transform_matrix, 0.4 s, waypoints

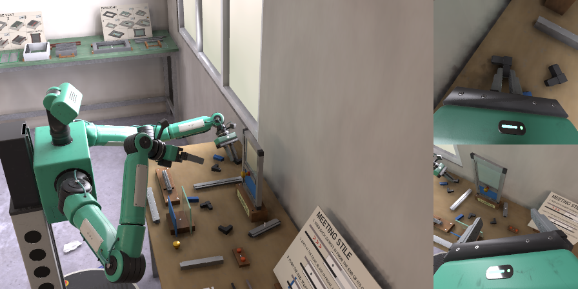R 472 -369 405, 83 17 -54, 41 -84 36, 110. L 833 189 17, 20 -64 -74, -95 -30 0, 15. Base. Camera 153 -1706 1253, 26 83 -50, 95 -30 -1
right matrix: 0.388 0.408 0.827 0.472 0.516 -0.839 0.172 -0.369 0.764 0.360 -0.536 0.405; gripper: 0.110
left matrix: 0.220 -0.955 0.200 0.833 -0.710 -0.297 -0.639 0.189 0.670 -0.002 -0.743 0.017; gripper: 0.015
base: 0.000 0.000 0.000

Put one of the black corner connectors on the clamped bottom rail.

right matrix: 0.387 0.407 0.827 0.472 0.517 -0.839 0.172 -0.369 0.764 0.361 -0.535 0.405
left matrix: 0.221 -0.954 0.203 0.833 -0.716 -0.300 -0.631 0.189 0.663 -0.005 -0.749 0.030; gripper: 0.000
